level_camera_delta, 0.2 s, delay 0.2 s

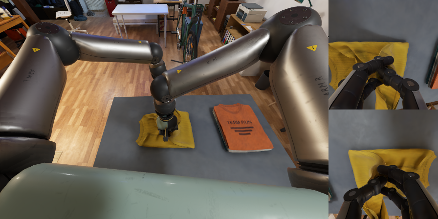R 21 538 240, 9 100 0, -100 9 -2, 0, tips 0 -2 141, 23 -2 143, 0 14 148, -23 -3 143. L 19 533 445, 21 98 2, 98 -21 0, 0, tips 0 -2 142, 23 9 142, 0 -19 146, -23 0 143. Base. Head 5 55. Camera 734, 0 82 57, 100 0 0

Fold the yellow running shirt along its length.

R463509499500500498500t500510494i500500500m500487495r500501500 L462509498500500492500t500489493i500501500m500512497r500502499 B500500500
